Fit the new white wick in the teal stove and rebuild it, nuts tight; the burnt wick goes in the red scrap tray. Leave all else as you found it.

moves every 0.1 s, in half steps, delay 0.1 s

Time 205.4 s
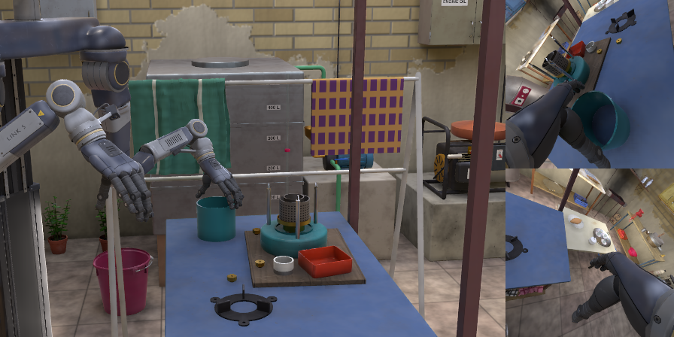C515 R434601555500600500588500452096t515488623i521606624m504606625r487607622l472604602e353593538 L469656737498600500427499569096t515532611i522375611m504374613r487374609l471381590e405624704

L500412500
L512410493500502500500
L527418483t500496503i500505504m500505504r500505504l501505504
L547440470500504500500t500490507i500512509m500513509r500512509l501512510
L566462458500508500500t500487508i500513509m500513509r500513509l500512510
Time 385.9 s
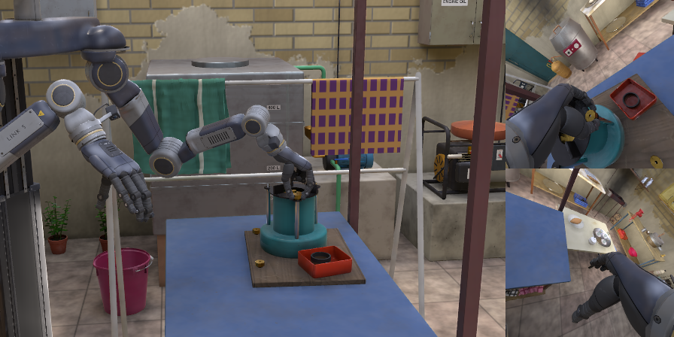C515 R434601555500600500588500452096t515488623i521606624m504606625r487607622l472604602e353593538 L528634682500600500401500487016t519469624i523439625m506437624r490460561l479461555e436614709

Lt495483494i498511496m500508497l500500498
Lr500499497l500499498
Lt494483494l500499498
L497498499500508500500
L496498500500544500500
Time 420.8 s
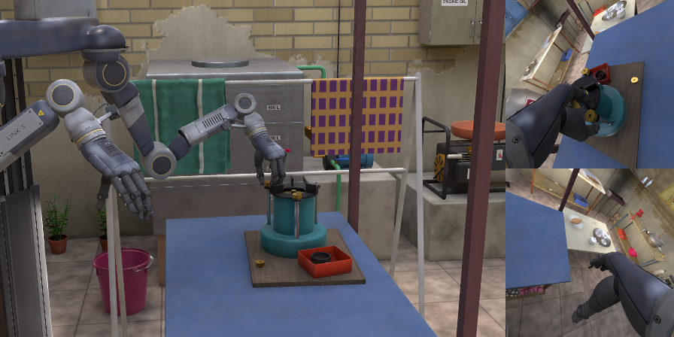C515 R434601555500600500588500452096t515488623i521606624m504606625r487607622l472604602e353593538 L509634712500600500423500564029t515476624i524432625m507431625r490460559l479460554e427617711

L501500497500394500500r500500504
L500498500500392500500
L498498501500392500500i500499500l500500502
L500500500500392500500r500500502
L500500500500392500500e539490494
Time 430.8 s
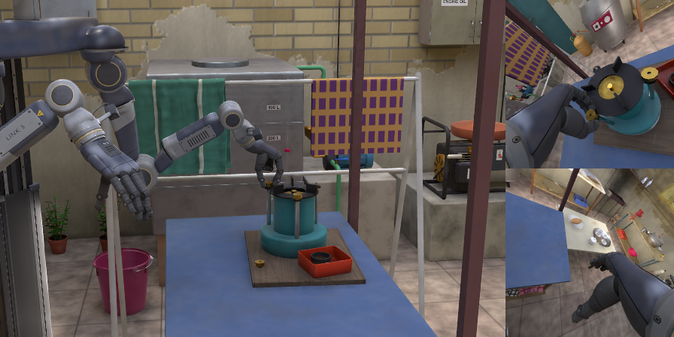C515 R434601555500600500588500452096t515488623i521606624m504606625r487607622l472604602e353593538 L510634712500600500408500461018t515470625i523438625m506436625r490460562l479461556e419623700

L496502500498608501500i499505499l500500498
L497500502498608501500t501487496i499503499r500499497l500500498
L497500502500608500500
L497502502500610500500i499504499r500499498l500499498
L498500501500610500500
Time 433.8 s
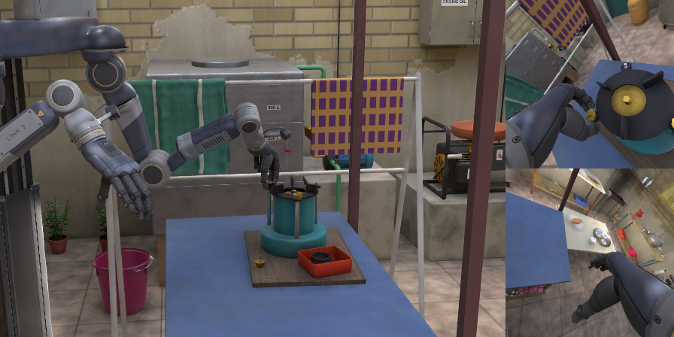C515 R434601555500600500588500452096t515488623i521606624m504606625r487607622l472604602e353593538 L510634712500600499468500405030t515476625i524431625m506430625r490459566l478461560e431618697

Lt500494500i500505500m500505500
Lt500499499i500505500m500505500
L497498502500502500500i500505500m500501500
L497500502500506500500t500494498i500501499m500502499
L498500501500540500500t500489498i499502499m500503499r500500498l501500498
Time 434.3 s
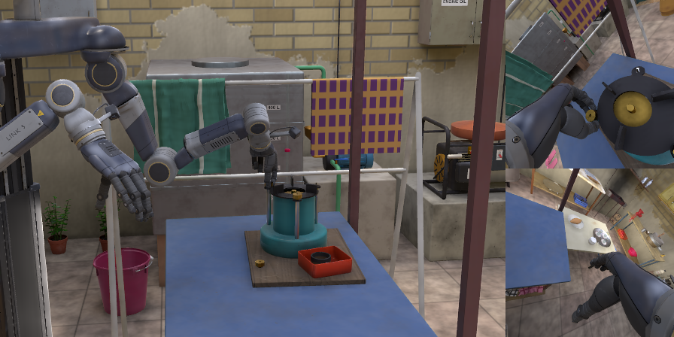C515 R434601555500600500588500452096t515488623i521606624m504606625r487607622l472604602e353593538 L510634712500600500480500402021t515472625i524437626m506436626r490459566l478461560e434617697

L497500499498580501500t500488498m500503499r500500497
L497498499500602500500t500488497i499504499m500504498l501500497
L499500498500608500500t499487497r500500497
L501500497499610498500t498487496i501506498r500500497l501500497
L499502498500608500500t500490497
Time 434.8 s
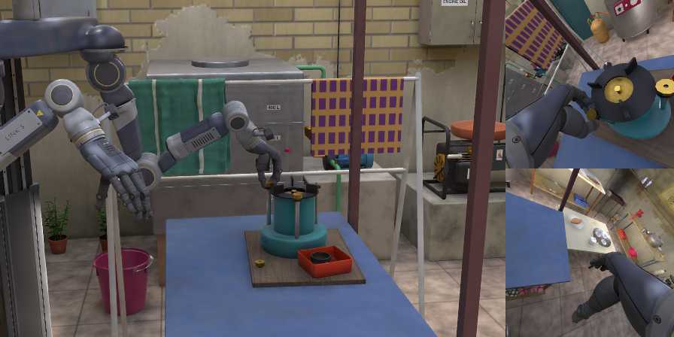C515 R434601555500600500588500452096t515488623i521606624m504606625r487607622l472604602e353593538 L509634712499600500421499439018t515469624i523435626m506437625r490460563l479461557e421622699

L499500498500608500500t501489497i499507498r500500497l500500498e498498530
L499500498500608500500t503488497m500504499l500500498
L497500499499610498500r500499497l500500498
L496500498497610499500t502491498i500505499m500502500l500499498
L496500498498608501500i500504499
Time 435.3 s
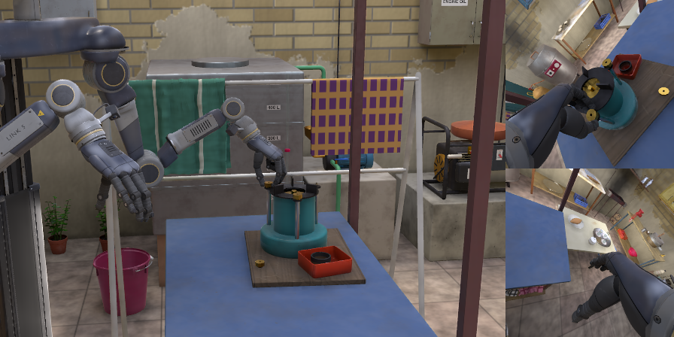C515 R434601555500600500588500452096t515488623i521606624m504606625r487607622l472604602e353593538 L510634712500600501407499536018t515470625i523436625m506437625r490460559l479461554e422620707

L496500498500608500500t500490497i500505499m500502499r499499498l500499499
L494500499500610500500t499489497i499507498l500499499
L494498499500606500500t498491497i499506498
L494498499500570500500t499497499i499503499m500501500r501500500
L494498499500526500500t499501500i500499500m501500500r501501501l500501501
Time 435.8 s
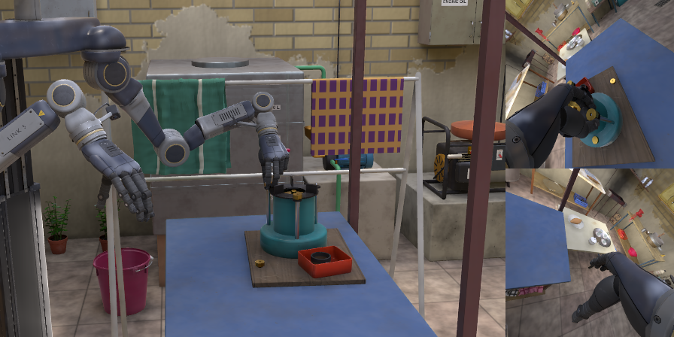C515 R434601555500600500588500452096t515488623i521606624m504606625r487607622l472604602e353593538 L510634712500600501482499598017t518469624i524436625m506437625r490458556l478459552e440607721

Lt498503500i500498500m500498500
Lt498504500i500497500m500496500r500500501
L493500500500500500500t499504500i500496500m500495500
Lt499505500m501494500r500500503l501500502
Lt498504500r500501504l501501504
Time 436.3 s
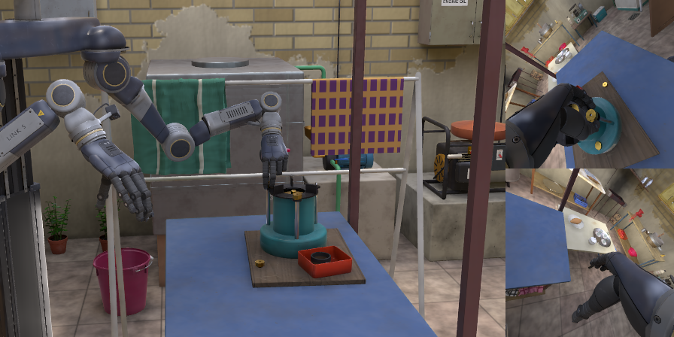C515 R434601555500600500588500452096t515488623i521606624m504606625r487607622l472604602e353593538 L509634712500600500494500600025t517473624i524432625m506434625r491459558l478460552e442605722

Lt498502500m500498501l500500503
Ll500500502
Lr499500502l500500502
hold
Lm500499500r500500502
Lr500500502l500500502
Lm500498500r500500502
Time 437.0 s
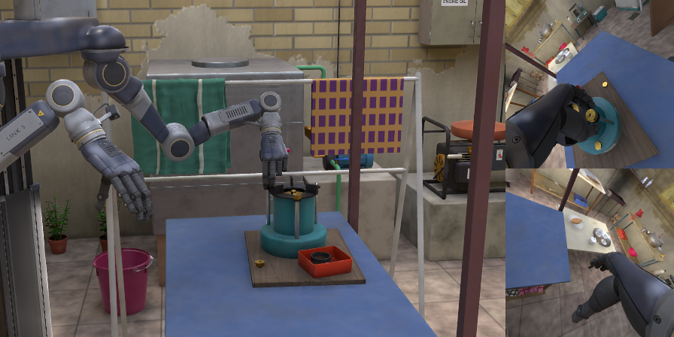C515 R434601555500600500588500452096t515488623i521606624m504606625r487607622l472604602e353593538 L509634712500600500494500600031t515476624i524430626m506431625r490460564l478461558e442605722

Lr500500502
Ll501500501
L497498499500478500500m501498501r500500501
L498498497500438500500
L498498497500412500500
L496500498500404500500
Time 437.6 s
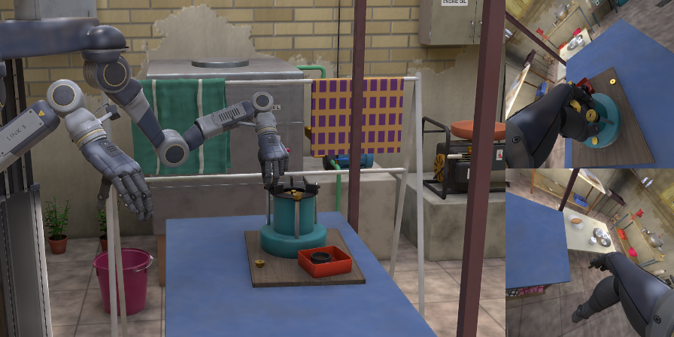C515 R434601555500600500588500452096t515488623i521606624m504606625r487607622l472604602e353593538 L509634712500600500464500593032t515476624i524430626m507429625r490460566l479461560e438609719

L499500498502402499500m500500501
L500500500502402499500e443536458
L500500500500402500500m499501500
L500500500500402500500
L500502500500404500500
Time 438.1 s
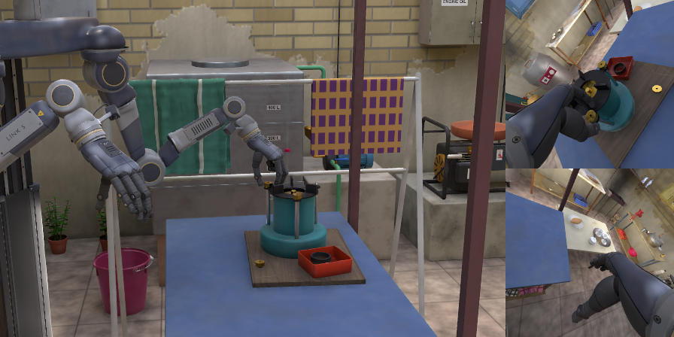C515 R434601555500600500588500452096t515488623i521606624m504606625r487607622l472604602e353593538 L509634712499600500404499527032t515476624i524430626m507430626r490460566l479461560e422620707

L500500500500404500500
L498500501500402500500
L498500501500402500500
L499500503500402500500
L499500503501402502500
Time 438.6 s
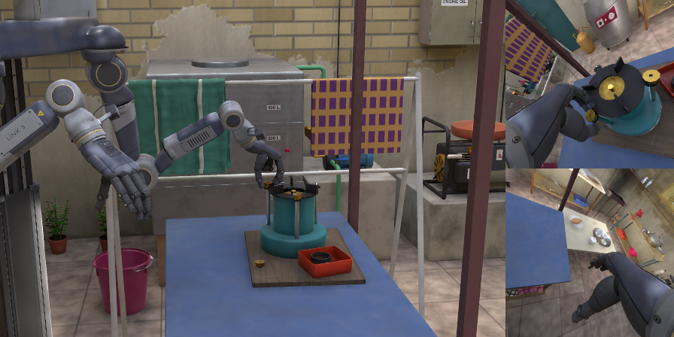C515 R434601555500600500588500452096t515488623i521606624m504606625r487607622l472604602e353593538 L509634711500600499420499439031t515476624i524430625m506430626r490460566l479461560e420622700

L499500503501424502500t500495500i500505500m500505500
L499500503500464500500
Lt500495500i500505500m500506500
Lt500495500i500506500m500506500
L498500501500502500500i500501500m500503500
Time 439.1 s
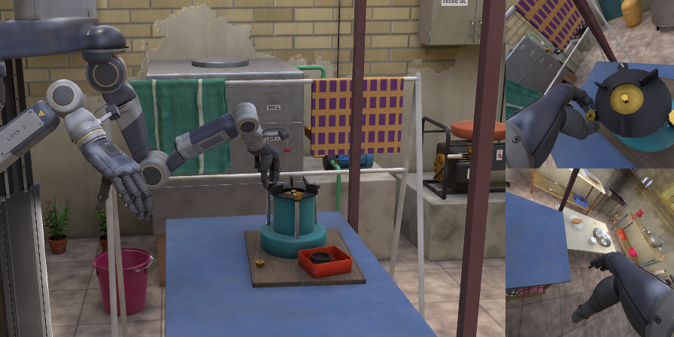C515 R434601555500600500588500452096t515488623i521606624m504606625r487607622l472604602e353593538 L510634712500600500454499411022t515472625i524435626m506435626r490460566l479461560e428620698

Lt500494498i499502499m500504498r500500499l500500499
L497500499500524500500t501486495i499505498m500507496r500500497l500500497
L497500499500560500500t501481493i498509497m500510495e463512516
L498498501500584500500r500500497l501500497
L498498501500592500500t498488497i499505499m500507498r500500497l501499497
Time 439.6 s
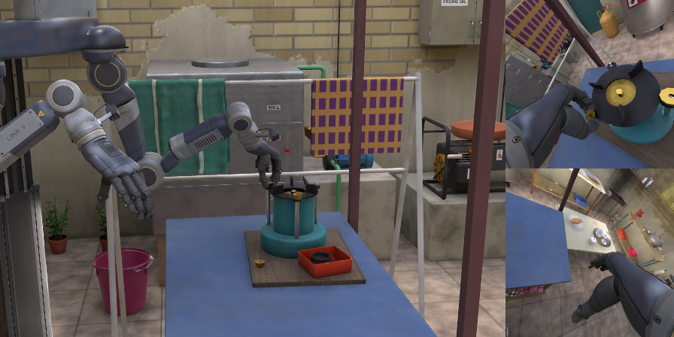C515 R434601555500600500588500452096t515488623i521606624m504606625r487607622l472604602e353593538 L510634712499600500430499429016t518469624i523438625m506437625r490460563l479461557e424621699

L497498499500594500500t495487496i500506498m500507498
L497498499500594500500t493485496i500508498r500500497l500500498
L497498499499574498500t490484494i499510497m500507497r500500497l500500498
L497498499499536498500t487485495i499508498m500508497l500500498
Lt487485494r500499498l500499498
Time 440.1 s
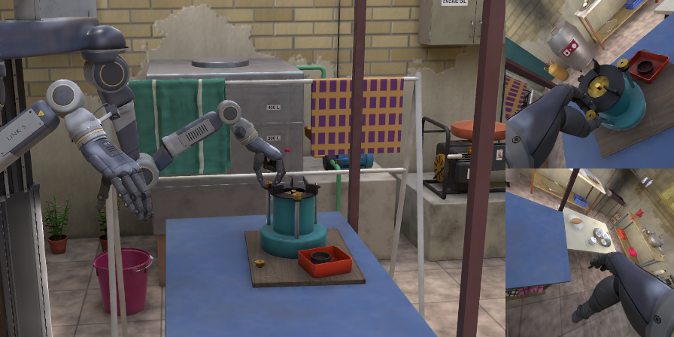C515 R434601555500600500588500452096t515488623i521606624m504606625r487607622l472604602e353593538 L509634712500600500400500497013t524467624i524439625m505438625r490460559l479460553e418622702

Lt486485494m501507497
hold
L497498499500524500500t485485494r499499499l500499499
L497498499500566500500
L498498501500570500500
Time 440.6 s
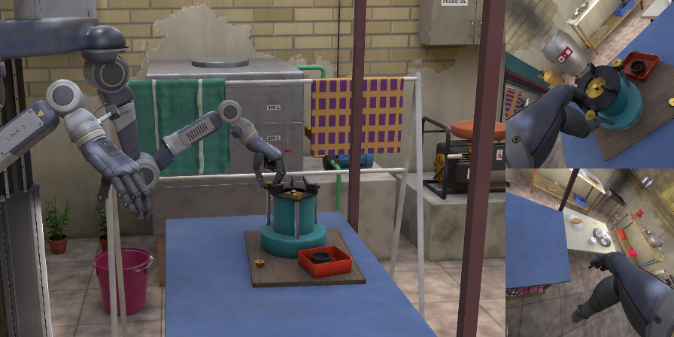C515 R434601555500600500588500452096t515488623i521606624m504606625r487607622l472604602e353593538 L509634711499600501401499511013t523467624i524439625m505438625r490459557l478459552e419622703

L498498501499538498500i499505498r500498499
Li500501499m500510496
Li500499500
hold
L503498508500494500500t495493497m500505498
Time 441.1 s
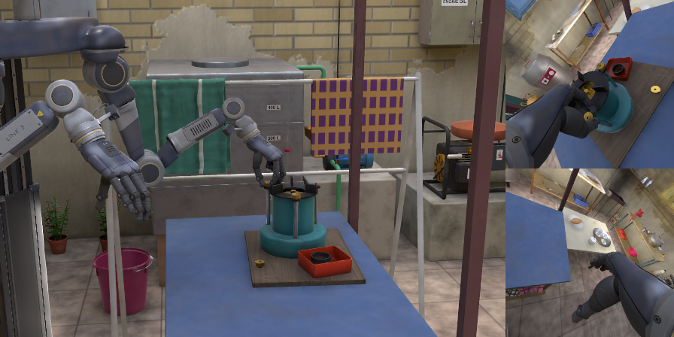C515 R434601554500600500588500452096t515488623i521606624m504606625r487607622l472604602e353593538 L509634711500600500407500536011t519466623i523443623m506437625r490457556l478458551e422621706

L503498508500482500500t500499500i500501500m500500501
L502498506502480499500t500501500i500499500m500498500
Lt499502500i500498500m500497500
L499500506501472502500t499503500i500496500m500496500
L498500504501432502500t497506500i500492501m500495500r500501502l500501501
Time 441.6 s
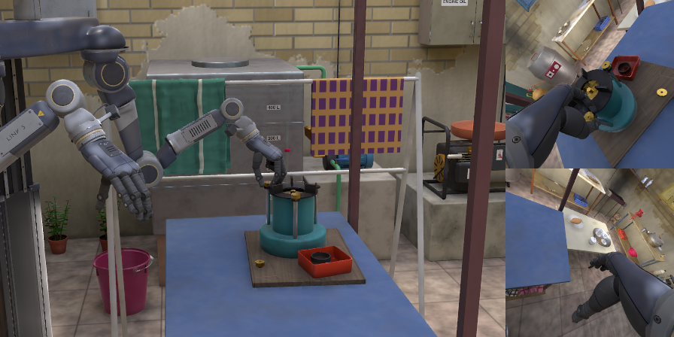C515 R434601555500600500588500452096t515488623i521606624m504606625r487607622l472604602e353593538 L509634711500600500403500524016t520469624i523442623m506435625r490457556l478458551e421621705

L498498501500428500500t495508500i500491501m500495500r500500504l501503503
L497498499499462498500i500492501m500496500r500501505l501502505
Lt498503500i500495501r500501503
Lr500503504l500500502
Lr500502503l500500502
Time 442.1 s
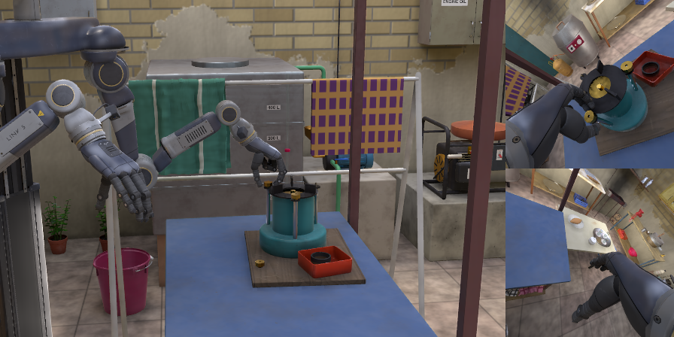C515 R434601555500600500588500452096t515488623i521606624m504606625r487607622l472604602e353593538 L509634711500600500401500486032t516477624i523431625m506429625r490458561l479461556e418623701

Li500499500m500501500r500501504
Lr500500502l500500502
Lr500500502
Ll500500502
L499500503
L499500506t499497500i500503500m500504500
Lt499496500i500504500m500505500
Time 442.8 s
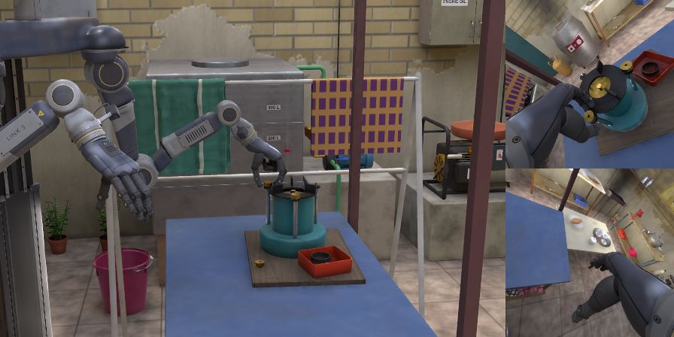C515 R434601555500600500588500452096t515488623i521606624m504606625r487607622l472604602e353593538 L509634712500600500401500487032t516477624i523430625m506430625r490460566l478461559e418623701

Li500504500m500505500
Lt500497500i500504500m500505500
Lt500497500i500504500m500505500
Li500504500m501500500
Lt500502500i500504500m500499499
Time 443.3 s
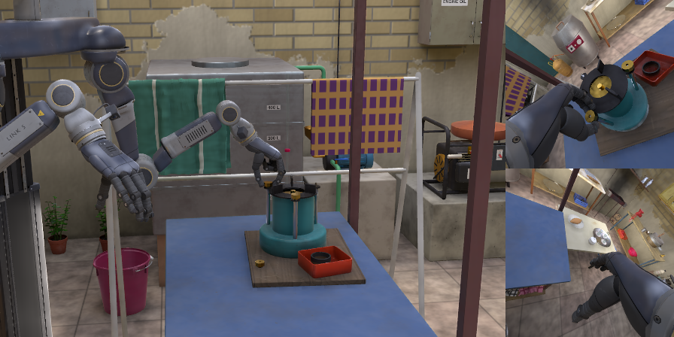C515 R434601555500600500588500452096t515488623i521606624m504606625r487607622l472604602e353593538 L509634712500600500401500487022t515473624i523436625m506436626r490460566l478461559e418623701

Li500504500
Lt500501500i501500500m500501500
Lt501492499i500503499m500505499r500499499l501500499
Lt501484497i499506498m500508498r500500497l501500497
Lt501483496i498507498m499508497
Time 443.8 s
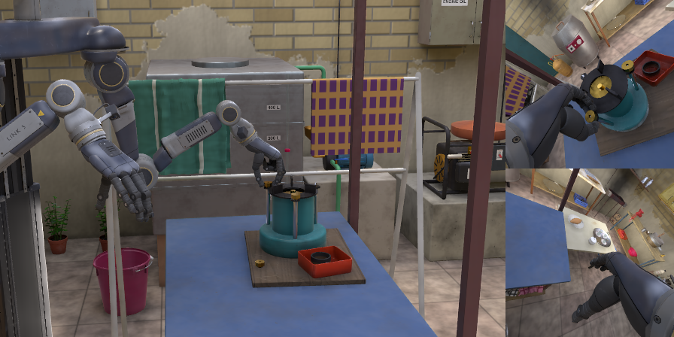C515 R434601555500600500588500452096t515488623i521606624m504606625r487607622l472604602e353593538 L509634712500600500401500486019t515472624i524439625m506436625r490460565l479461559e418623701

L497498499500506500500i498507498m499508497r500500497l501500497
L498498501500542500500t500488497m500508497r500500497l501499498
L497498502500574500500i499507498r500500497l501499498e518490532
L497498502500556500500i500506498r500500497l500500498
Lt496485496i499507498m500508497r500500497l500500498
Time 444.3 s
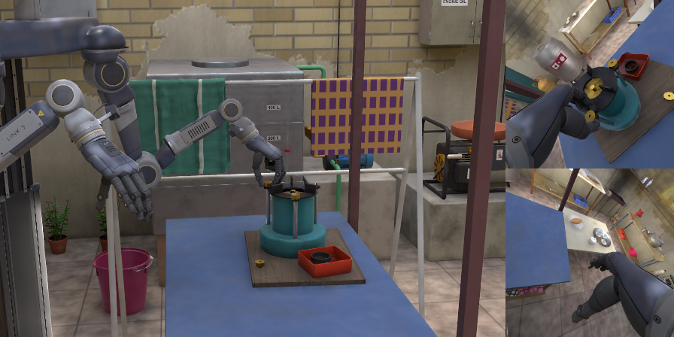C515 R434601555500600500588500452096t515488623i521606624m504606625r487607622l472604602e353593538 L509634712499600500402499520017t519470624i523439625m506437625r490460561l479460555e420622705

Lt495484494i499508497m500509496l500500498
Lt495482494i498509497m500509496r500499498l500499498
L497498499499508498500t494482494
L497500499500544500500m500510496l500499499
L497500499500574500500t494482494r499499499l500499499
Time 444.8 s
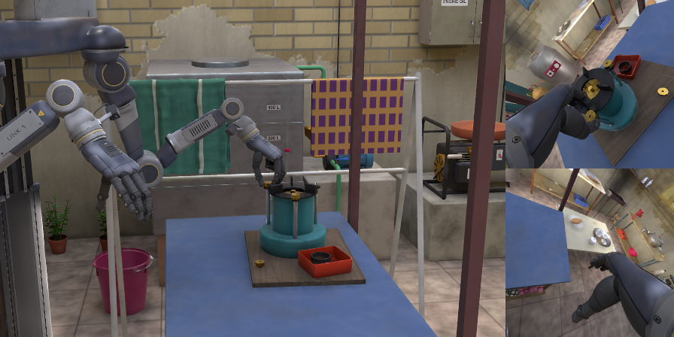C515 R434601555500600500588500452096t515488623i521606624m504606625r487607622l472604602e353593538 L509634712500600500405500531016t519470624i523440625m506437625r491459558l479459552e421621706

L498498504499554498500
L499498503499520498500
L499498503t491484494i499507498r500499499
hold
L499498503500498500500t489484494r500498499
L499498503500486500500
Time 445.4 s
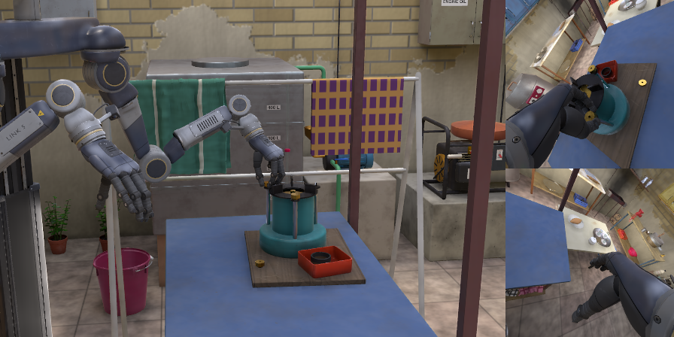C515 R434601555500600500588500452096t515488623i521606624m504606625r487607622l472604602e353593538 L509634712500600500419500559014t520468624i523441625m505438625r490458556l478458551e425618711

L499498503502474499500t494488496i500505498m500506497r500499500
L499498503502480499500t498496499i500501499m500502499r500501500
Lt501500500i500499500m500500499
Lt501502500i499497500m500499500
Lt500503500i499497500m500497500
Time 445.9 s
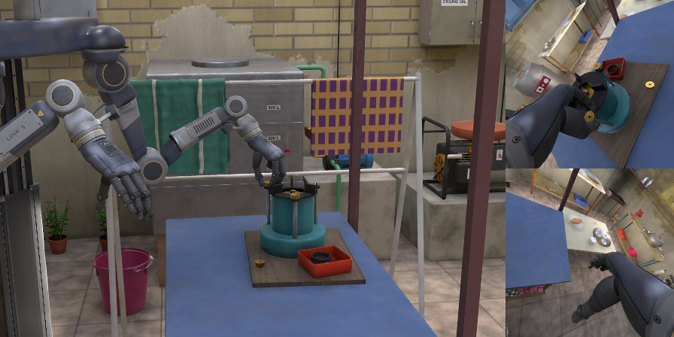C515 R434601555500600500588500452096t515488623i521606624m504606625r487607622l472604602e353593538 L509634712500600500412500547016t520470624i524440625m505437625r490458556l478458551e423620709

Lt500504500i500496500m500496500
Lt497510500i500489500m500491500r500500503l500500503
Lt496507500m501493500r500501503l500501503
Li500492500m501495500r500502507l501502506
Lt497501500r500501505
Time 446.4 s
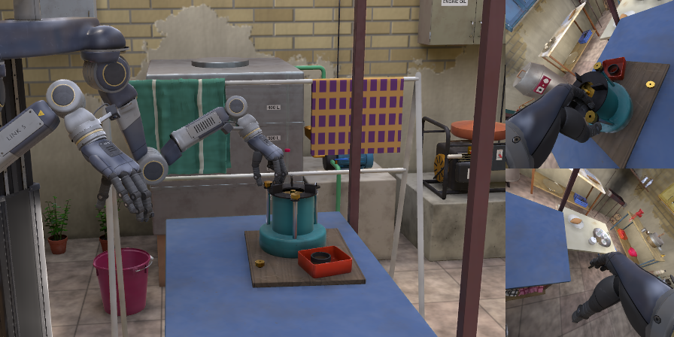C515 R434601555500600500588500452096t515488623i521606624m504606625r487607622l472604602e353593538 L509634712500600501412500547034t518479624i523430625m505429625r490458558l478459553e423620709

L497494499r500500504l500500503
L497474499r500500502l500500502
L496454498500498500500r500500502l500500502
L495452489500490500500r500500502
L495458477500480500500
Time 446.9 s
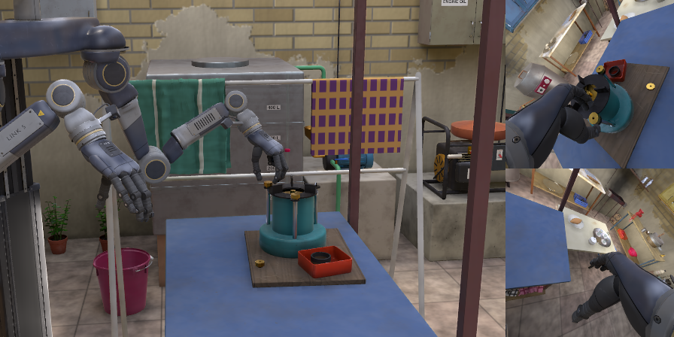C515 R434601555500600500588500452096t515488623i521606624m504606625r487607622l472604602e353593538 L509629712500600501412500547038t515480624i523427625m506427625r490460564l479460558e425619710

L494474464498472501500
L492490453500468500500
L491496451500464500500
L489498453500464500500
L490498454500464500500
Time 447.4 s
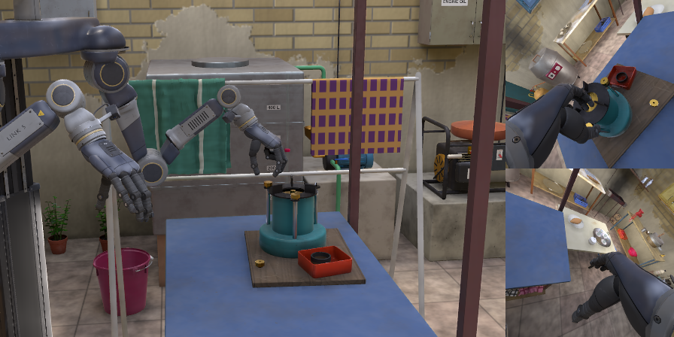C515 R434601555500600500588500452096t515488623i521606624m504606625r487607622l472604602e353593538 L508623702500600500402500522038t515480624i523427625m506427625r490459566l479460559e424620705

L492496453500464500500
L492496453500464500500
L492498453500464500500
L492498453500464500500
L492496453500464500500
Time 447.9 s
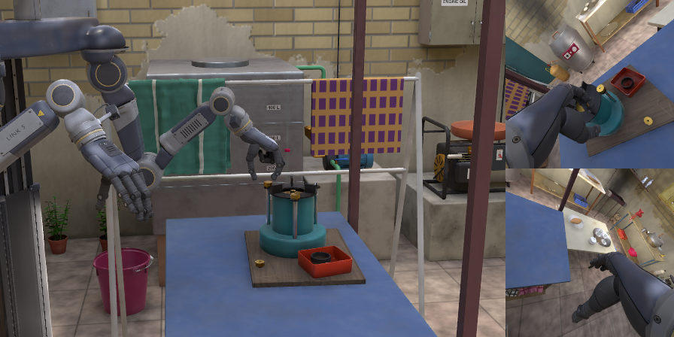C515 R434601555500600500588500452096t515488623i521606624m504606625r487607622l472604602e353593538 L506622689500600500401500487038t515480624i523427625m506427625r490459566l479460559e423621699

L490498454500464500500e522492491
L490502454500464500500
L493510455498464501500
L493518455498464501500
L491534456500464500500
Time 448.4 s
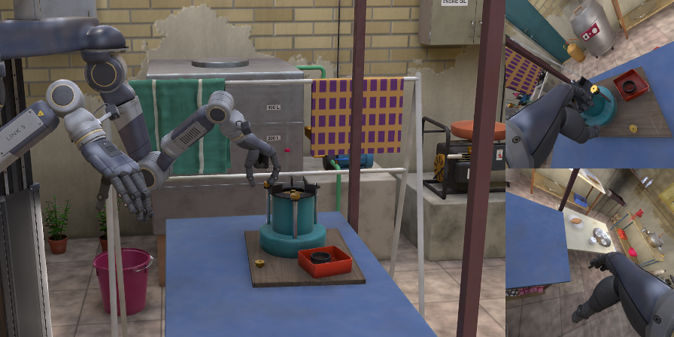C515 R434601555500600500588500452096t515488623i521606624m504606625r487607622l472604602e353593538 L504623675499600500411500454038t515480624i523427625m506427625r490459566l479460559e428620695

L492552458500466500500
L494576471500476500500
L495596484499488498500
L497604495
L498604501
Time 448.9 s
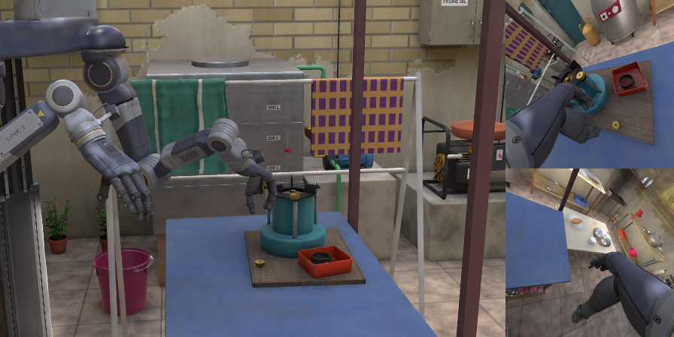C515 R434601554500600500588500452096t515488623i521606624m504606625r487607622l472604602e353593538 L503640666500600500425500433038t515480624i523427625m506427625r490459566l479460559e425621691

L499600503500500500500
L498594501
L498572501
L498548501
L497524502
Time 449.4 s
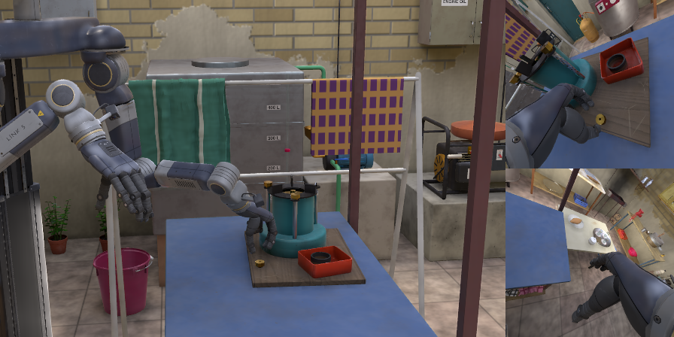C515 R434601555500600500588500452096t515488623i521606624m504606625r487607622l472604602e353593538 L503666666499600500426500433038t515480624i523427625m506427625r490459566l479460559e417623692

hold
hold
hold
hold
L500512500
